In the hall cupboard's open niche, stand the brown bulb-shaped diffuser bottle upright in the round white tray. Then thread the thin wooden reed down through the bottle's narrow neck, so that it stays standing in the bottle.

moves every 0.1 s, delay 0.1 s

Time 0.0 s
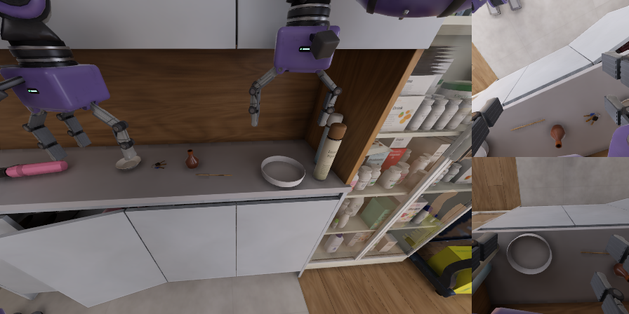C536 R527534336500600500402500518128e589487281 L427547322500600500402500518128e371503261

hold
R503500498 L501502502501500500500
R507500496 L502504506502500500466e502496499
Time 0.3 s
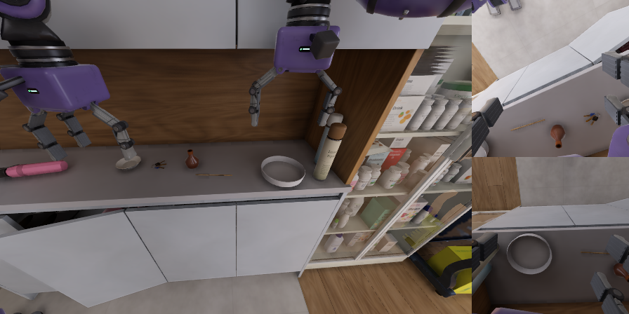C536 R527534336500600500402500518128e590487281 L427547322500600501402500518128e371503261

R514500492 L505508513505501500500e505489497
R521500487 L508513520508502500500e505491500
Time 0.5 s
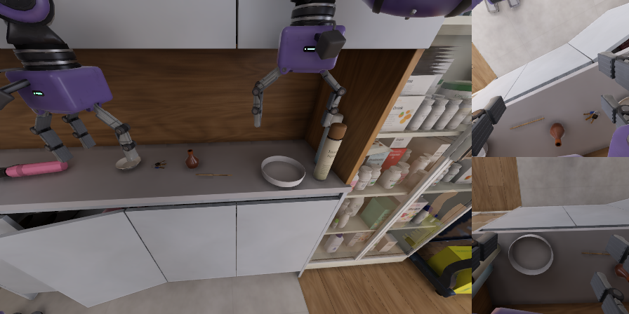C536 R530534334500600500402500518128e593488279 L428549325500600504402499518107e373500260

R529500481 L511518527511502500500e505495505
R537500477 L513522534513503500500e507493507
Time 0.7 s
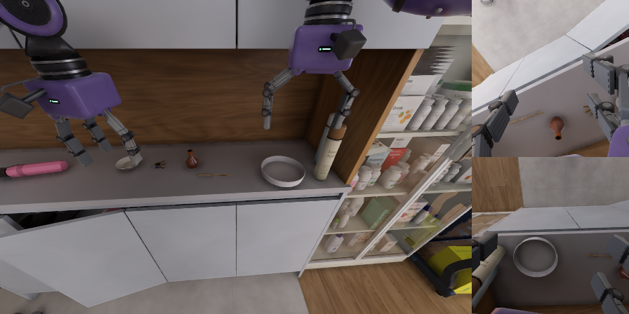C535 R536535330500600500402500518128e598488275 L430553331500599511402498520094e374499261

R540499475 L515524538515503500500e510489507
R541500474 L516526540516503499500e512488509
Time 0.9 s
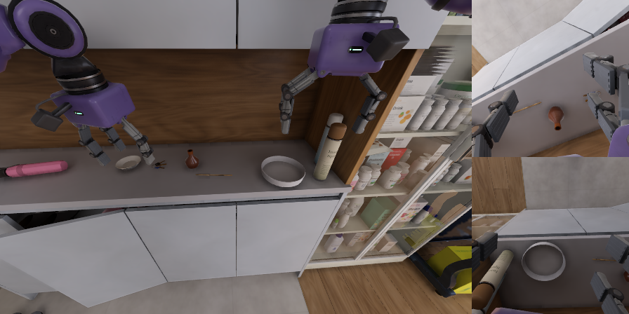C536 R545534324500600501402500518128e606490268 L433558339500598522403495522094e377496263

R537500476 L515526541517503499500
R531500481 L515526542517503500500
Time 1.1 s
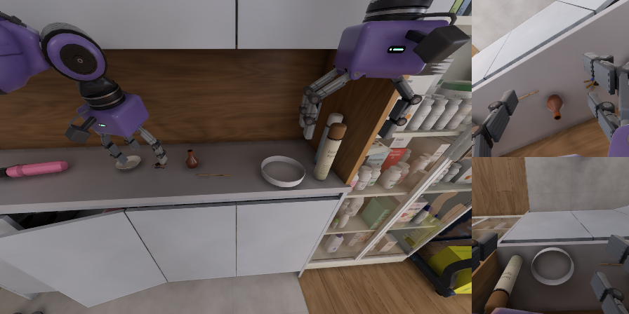C535 R553535319500600501402500518128e612492261 L436564348501594533403493523094e380493266

R522500487 L515526541517503500500
R515500492 L515525541517504499500
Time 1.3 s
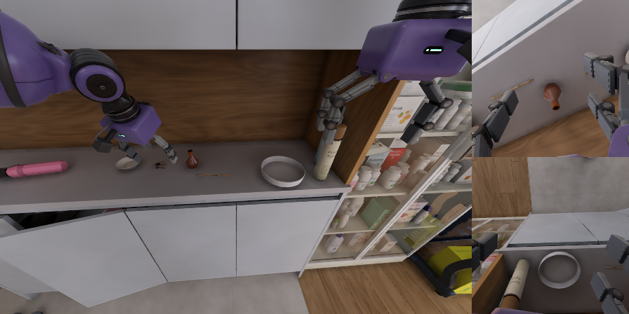C535 R559535316500600501402500518128e616494257 L440570357501590544404489524094e386489270

R507500496 L515525540517504499500
R502500498 L515525539516504499500e515509527
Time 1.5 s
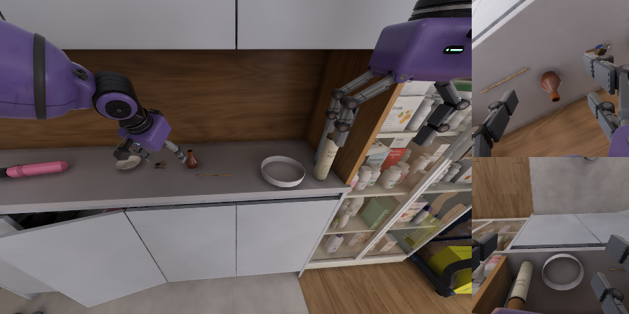C535 R561535315500600500402500518128e617494255 L443576366502584555404486526094e392487276

L514522534514503499500e508518526
L510519528512502499500
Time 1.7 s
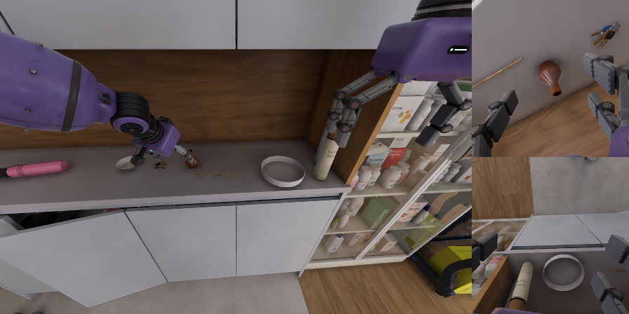C536 R561534314500600500402500518128e617494255 L446581374504578563405484526094e394490282

L508512521510502499500
L506507513507502499500
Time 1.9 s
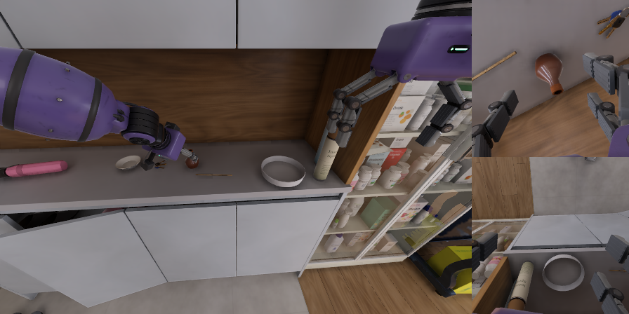C536 R561534314500600500402500518128e617494255 L448584378505573568405482527094e396493285

L503504507
hold
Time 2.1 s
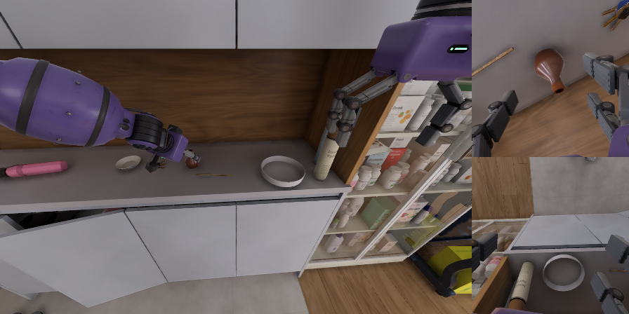C535 R561534314500600500402500518128e617494255 L449585380506571570406482527094e397494287

hold
hold
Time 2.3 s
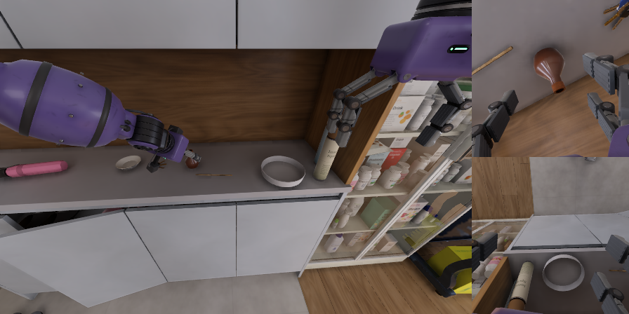C536 R561534314500600500402500518128e617494255 L449585380506571570406482527094e397494287

L499500500
L498499501
L494496502501499500500
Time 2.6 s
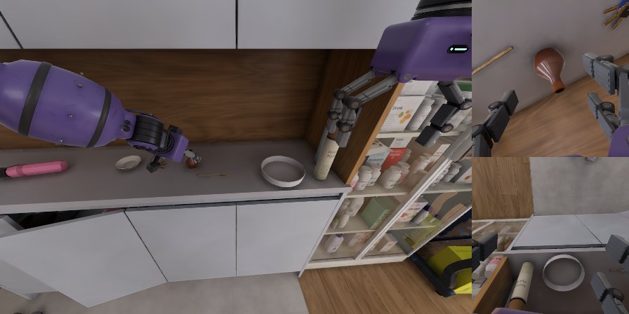C535 R561534314500600500402500518128e617494255 L449585380506571570405482527094e396494287

L489493502502498501500
L485490502502497501500
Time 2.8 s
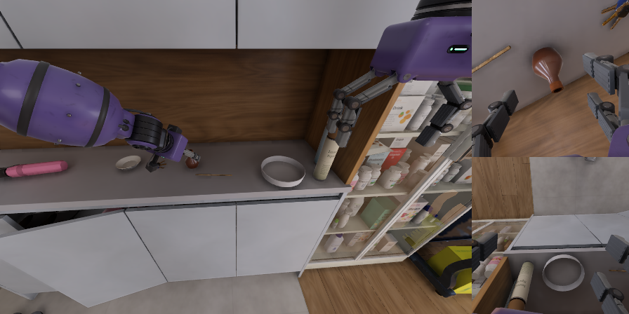C536 R561534314500600500402500518128e617494255 L447584381506570571405481526094e395494286

L481487504503497501500e492498491
L476486504503496502500e490498489
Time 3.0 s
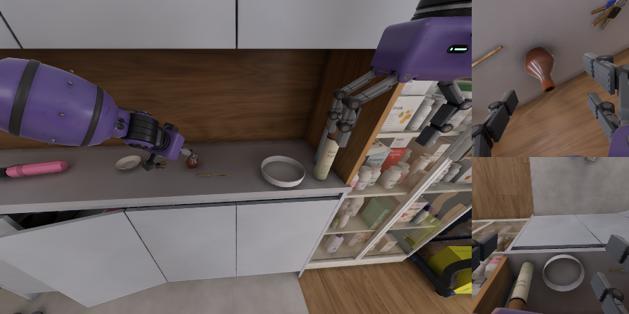C536 R561534314500600500402500518128e617494255 L443582381503569572405480523094e393494283

L472485503503495502500e486500486
L469484502504494501500e484502484
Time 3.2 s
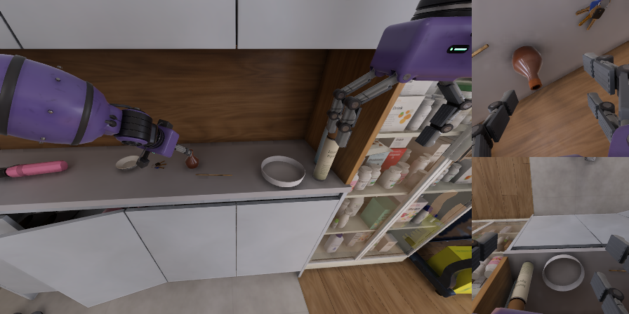C536 R561534314500600500402500518128e617494255 L438579382500567574404478520094e390494280

L467484501504494501500e483504484
L467486500503494501500e482507484
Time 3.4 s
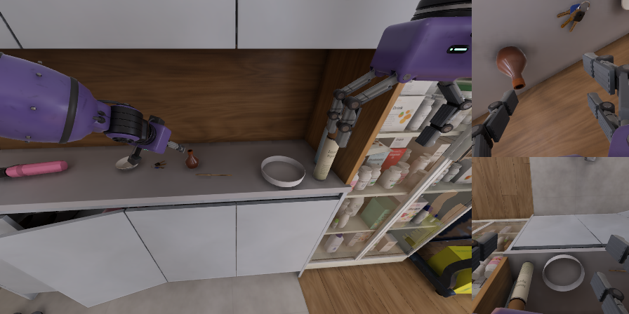C536 R561534314500600500402500518128e617494255 L430575383497565576404477515094e386495276

L467489499503494501500e481510484
L469492497502494500500e481513485
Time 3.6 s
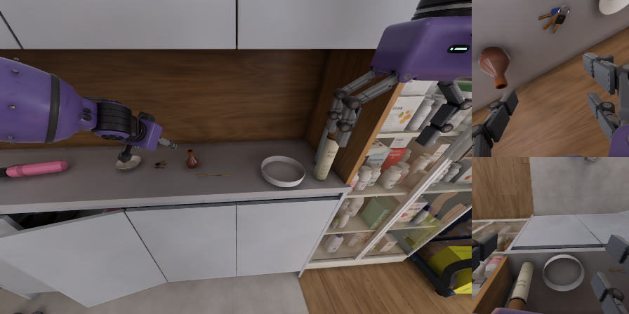C535 R561534314500600500402500518128e617494255 L423572383493563577403477510094e381497273

L473495496502494500500e481516486
L477499496501494499500e482520489
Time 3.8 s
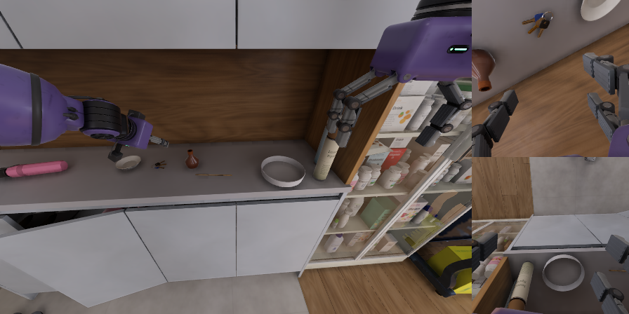C536 R561535314500600500402500518128e617494255 L417570382490562578403477506094e377501269

L481503496500495498500e484521491
L487507496500497498500e486523494
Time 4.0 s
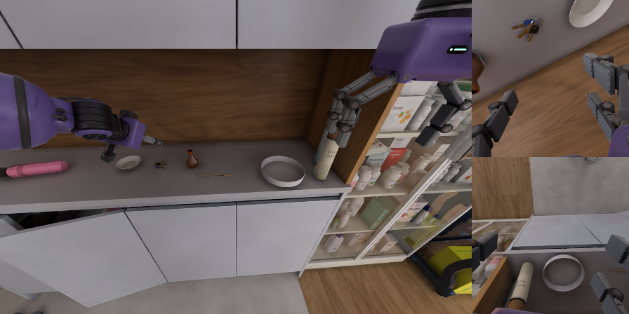C535 R561534314500600500402500518128e617494255 L412570381487562577402478502094e373506267

L494510496499498499500e487528498
L502513497498499498500
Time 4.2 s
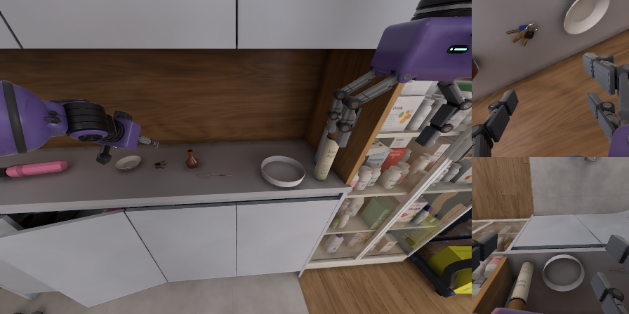C535 R561534314500600500402500518128e617494255 L409572380487562577402479500094e370511267

L509515499498501498500e492530505
L515515500497502498500e494530508
